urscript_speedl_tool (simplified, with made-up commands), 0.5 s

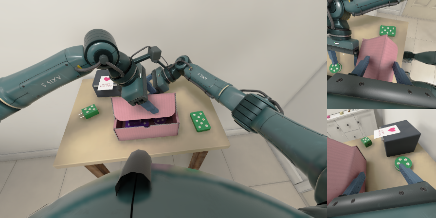R -94 450 481, -83 55 -9, -12 -1 99, 96. L -33 338 322, 44 88 17, 12 13 -98, 66. Base. Head -8 50. Camera 496, 0 77 64, 100 0 0

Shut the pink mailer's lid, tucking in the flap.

right: speedl(in_tool([0.000, 0.000, 0.000, 0.00, 0.00, 0.00]), a=5)
right: rq_move(32)
left: speedl(in_tool([-0.019, -0.014, 0.038, -0.12, 0.00, -0.08]), a=5)
left: rq_move(103)
set_base([0.000, 0.000, 0.000])
set_head([0.00, 0.00])
